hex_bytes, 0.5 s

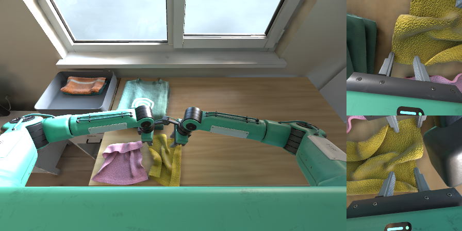R -3 663 320, -38 93 0, -1 0 100, 42. L -117 692 343, 0 100 1, 1 1 -100, 42. Base. Head 0 54. Camera 1457, 0 81 58, 100 0 0

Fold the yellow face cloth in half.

8008008008008008009EC8017FA7D77FA803805B5A800800800800800
